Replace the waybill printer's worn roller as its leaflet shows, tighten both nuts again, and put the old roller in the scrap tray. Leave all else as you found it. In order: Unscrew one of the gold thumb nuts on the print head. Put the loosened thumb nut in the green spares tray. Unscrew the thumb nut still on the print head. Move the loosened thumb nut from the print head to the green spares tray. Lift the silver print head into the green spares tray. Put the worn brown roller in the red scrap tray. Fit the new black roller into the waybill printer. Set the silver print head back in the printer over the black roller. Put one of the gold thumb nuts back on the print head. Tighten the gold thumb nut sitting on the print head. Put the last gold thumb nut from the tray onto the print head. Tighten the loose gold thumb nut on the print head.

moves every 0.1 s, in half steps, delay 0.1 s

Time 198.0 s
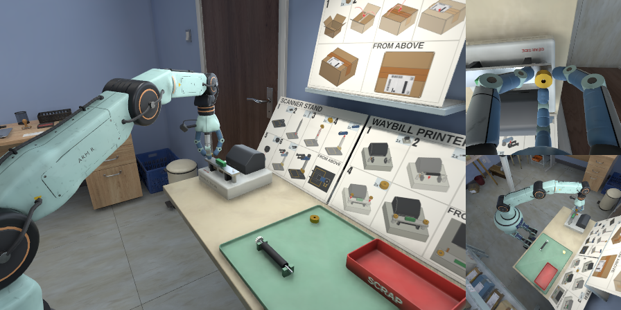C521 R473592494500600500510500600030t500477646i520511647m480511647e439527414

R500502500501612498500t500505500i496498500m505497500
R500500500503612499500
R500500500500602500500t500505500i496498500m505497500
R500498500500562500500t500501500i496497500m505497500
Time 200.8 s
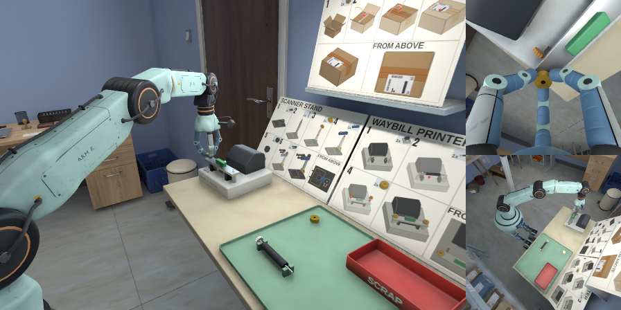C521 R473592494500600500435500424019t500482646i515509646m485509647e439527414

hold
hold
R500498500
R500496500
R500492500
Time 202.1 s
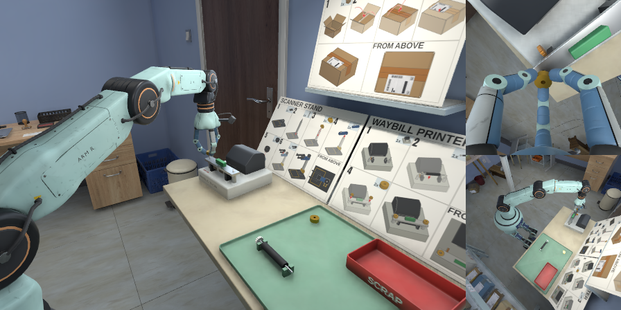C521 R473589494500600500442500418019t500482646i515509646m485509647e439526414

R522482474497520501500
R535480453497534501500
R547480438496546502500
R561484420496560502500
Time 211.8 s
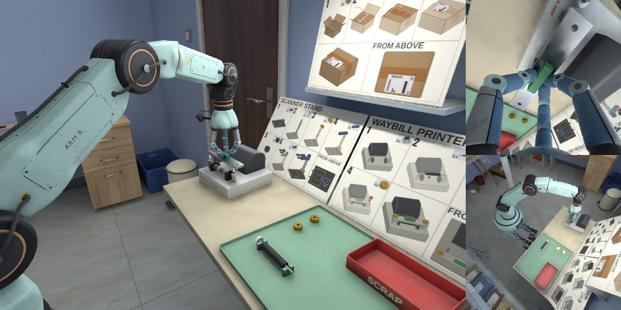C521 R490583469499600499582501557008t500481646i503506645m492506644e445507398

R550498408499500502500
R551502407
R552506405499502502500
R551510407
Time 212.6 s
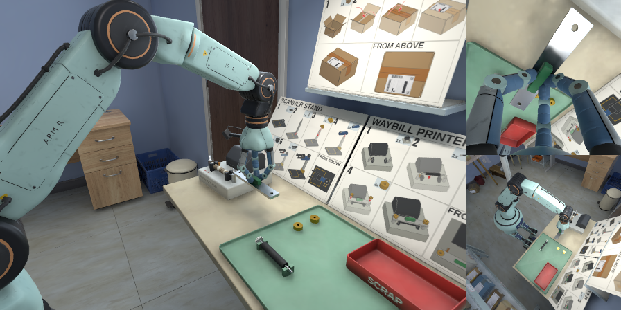C521 R513587429497600500584502555008t500481646i503506645m492506644e452493378

R549532410
R549534410501504498500
R548536412499506497500
R545536415
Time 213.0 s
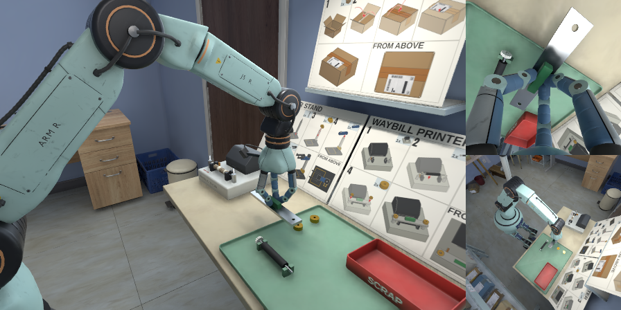C521 R524595409498600500586501551008t500481646i503506645m492506644e457493371

R543538423499504497500i488487490
R534542436
R524544451498504499500
R515540474
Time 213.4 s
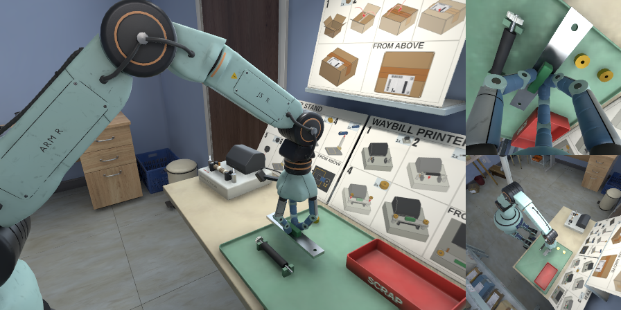C521 R532604393499600500587501549008t500481646i503506645m492506644e463496366

R508534488
R503526495501500498500
R501516498
R498508499
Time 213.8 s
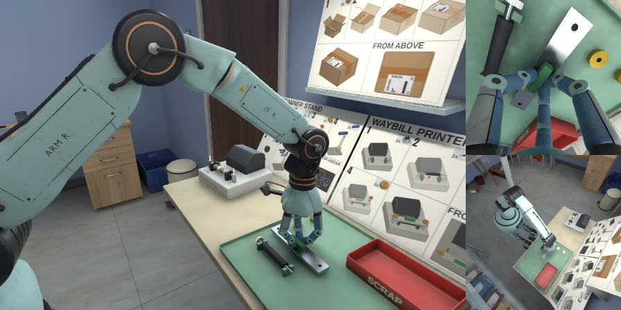C521 R534610391500600500588500548008t500481646i503506645m492506644e466499365

hold
hold
hold
Rt500507497i494493495m506496497
R502498501t500501500i499500500m501500500
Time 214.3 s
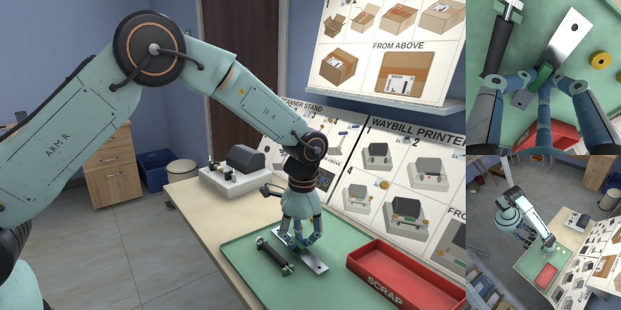C521 R534611391500600500588500548008t500481646i503506645m492506644e467499365

R502496501t500498500i502501500m498501500
R500496500t500496500i503502500m496502500
R498492499t500491499i514506500m491504500
R497486501t500491499i518507500m489505501
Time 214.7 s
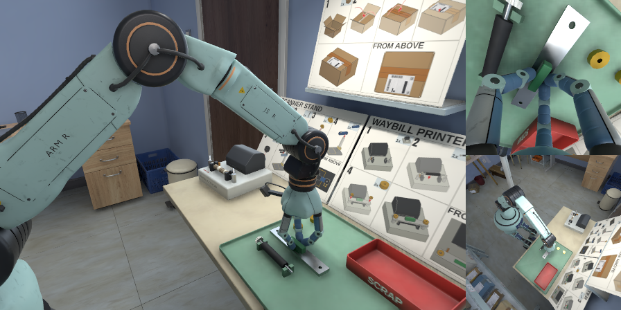C521 R534611391500600500588500548013t500478647i505508646m490508644e466499365

R497478505t500497500i515505501m491504502
R494470513m493503502
R486462529498498499500
R475458546499496497500
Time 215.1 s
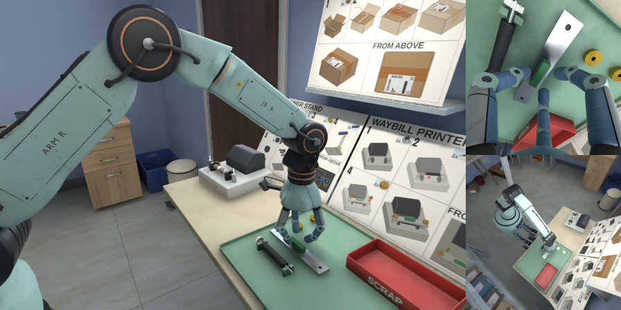C521 R533606392500600500588500548035t500472647i522514646m479512646e464497365

R462460566499496497500i501500500
R455464581499496497500
R451468590500494496500
R449472593503494495500
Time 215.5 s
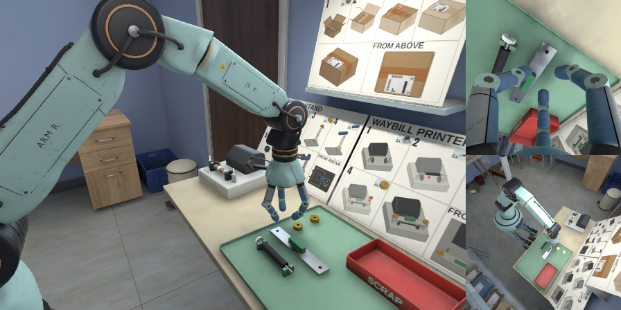C521 R526598405503600499586498551037t500473647i523514647m477513646e457493369

R448476595503496495500
R449478593502496497500
R448480595503494495500
R450484596505496496500
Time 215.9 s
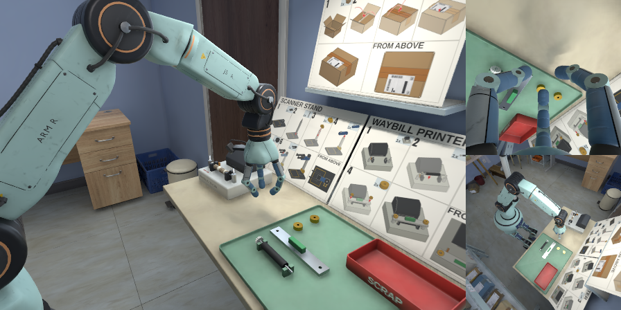C521 R516592424506600501584494554037t500473647i523514647m477513646e451491375

R447484597505496496500
R448486595506496494500
R448488595506498494500
R447494597506498494500
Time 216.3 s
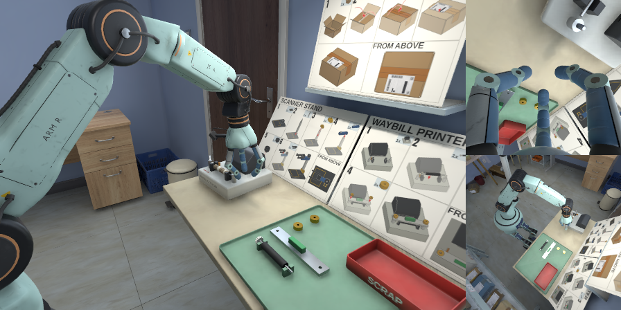C521 R504589444510599504582490556037t500473647i523514647m477513646e445492382

R447502597506498494500
R450508592508500495500
R457514582507500497500
R464516567504500498500
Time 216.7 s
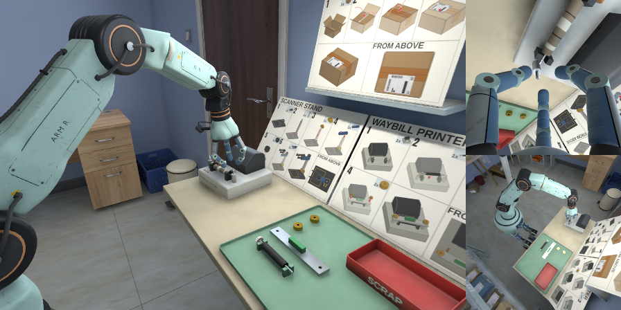C521 R492588468514599508581484556037t500473647i523514647m477513646e441497392

R475514546504500498500
R484510528
R494504513
hold
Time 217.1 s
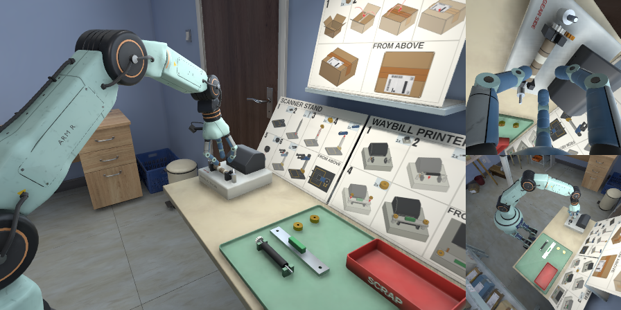C521 R486591479515598510581481556037t500473647i523514647m477513646e440502398

hold
hold
R500506500
R500514500
R500524500
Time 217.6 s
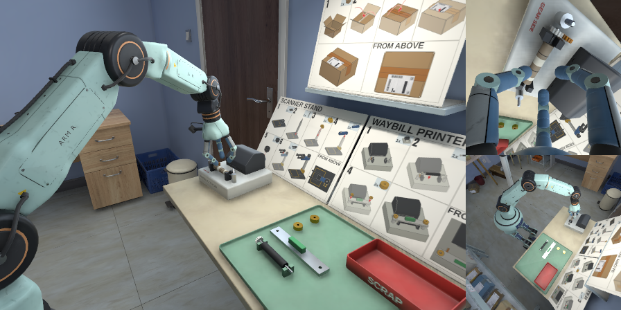C521 R485592479515598511581481556037t500473647i523514647m477513646e440503398

R500530500
R500532500
R500528500
R500520500
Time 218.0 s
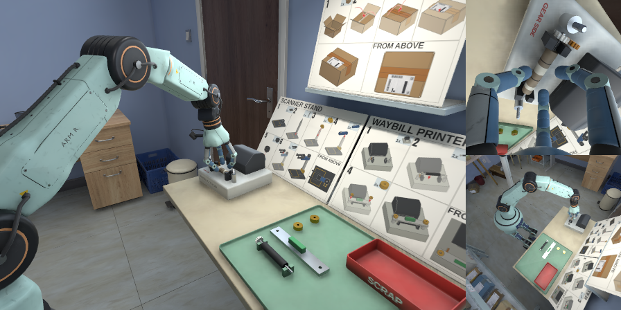C521 R485598479515598511581481556037t500473647i523514647m477513646e440505400

R500512500t500505500i496497500m504498500
R500508500
Rt500505500i496497500m504498500
R500502500t500501500i495497500m504498500
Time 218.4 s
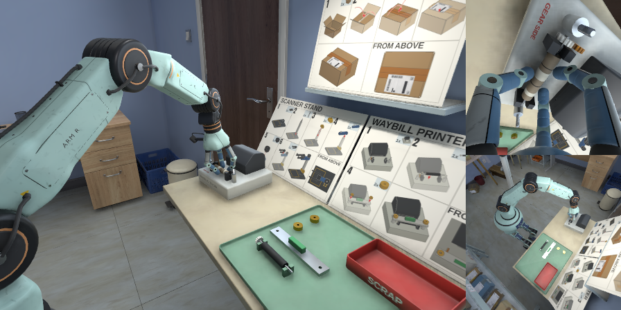C521 R485601479515598511581481556030t500477647i520512647m480512646e441506400

Rm504498500
Ri495498500m504498500
Ri495497500m504497500
Ri495497500m504497500
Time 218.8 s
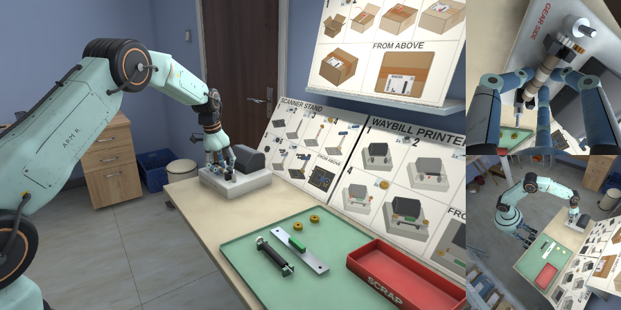C521 R485601479515598511581481556023t500477647i516509647m484509646e441506400

Ri495497500m504497500
Ri494496500m500499500
Ri494496499m499500500
Ri493495499
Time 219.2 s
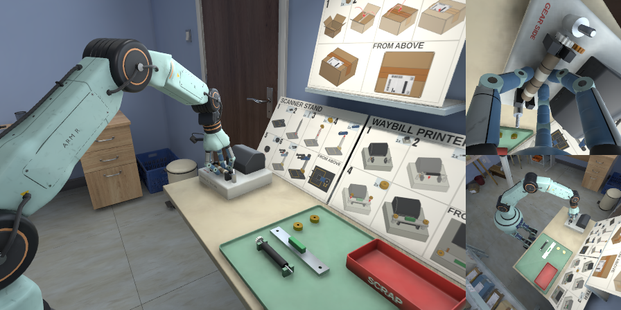C521 R485601479515598511581481556019t500476647i511507648m486508647e441506400

Ri493495498
Rt500506498i492494495m507496497
Rt500514494i483489487m517490490
Rt500522489i475484479m525486483
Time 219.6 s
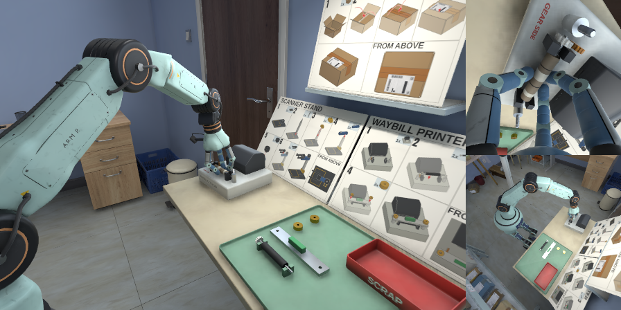C521 R485601480515598511581481556015t500477647i507506648m488507646e441506400

Rt500523488i477483480m521486484
R498498499t500522489i478484481m520487484
R498494499m520487485
R498488499
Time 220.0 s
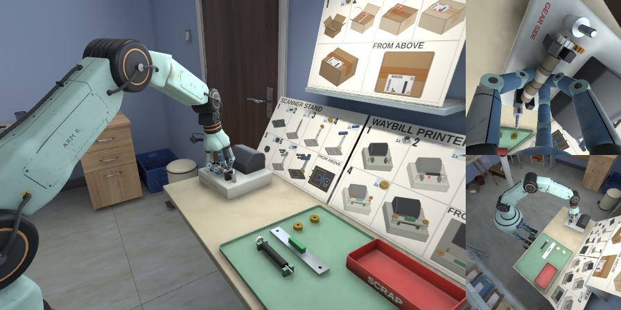C521 R486601479515598511581481556009t500479646i504506645m493506644e441506400

R498478499
R498470499
R501462498
R505460496
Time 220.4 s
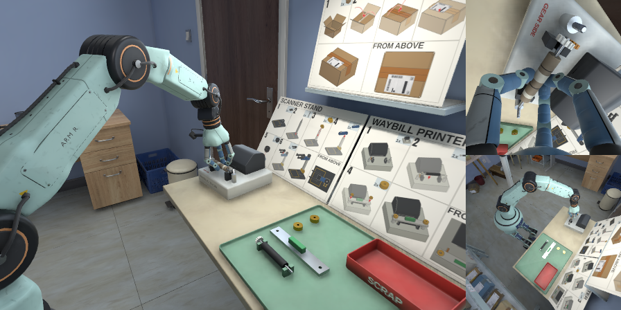C521 R485596479515598511581481556009t500479646i504506645m493506644e440504399

R513462487499502502500
R522464474
R538468456496502502500
R551476440493502503500
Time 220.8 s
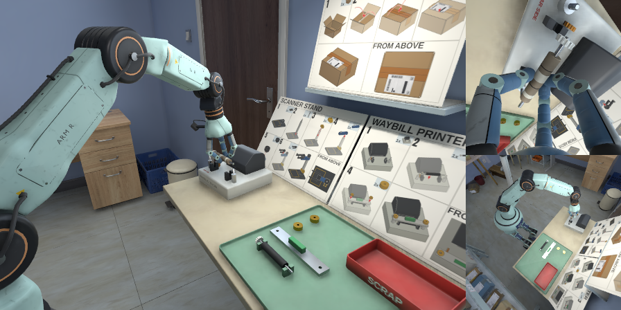C521 R489588475515598510581482555009t500479646i504506645m493506644e440501396

R560480429493502503500
R564484420495502504500
R568486418495504504500
R567490419495504504500
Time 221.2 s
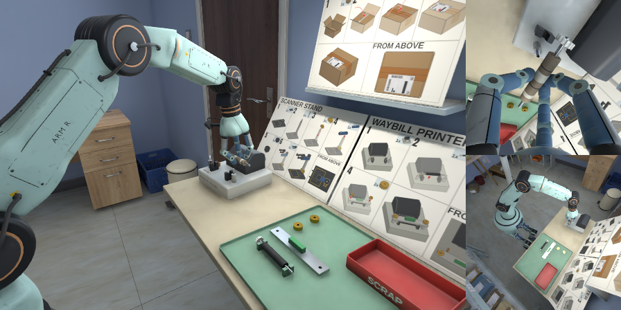C521 R502584459512599506583486555009t500479646i504506645m493506644e445497389

R568494418495504504500
R568494418496504502500
R567496419496504502500
R568498418496504502500
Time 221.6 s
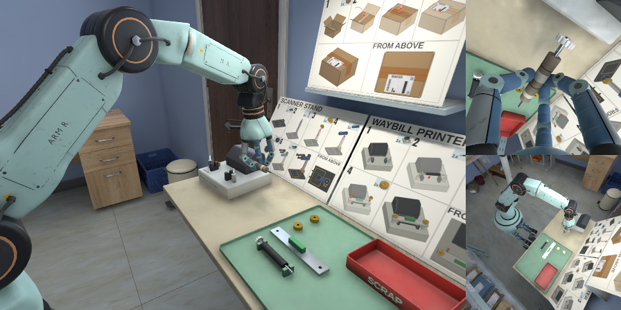C521 R517583441510599503584490553009t500479646i504506645m493506644e450495382

R569502419498504503500
R568504418498506503500
R567506419498506503500
R568508418
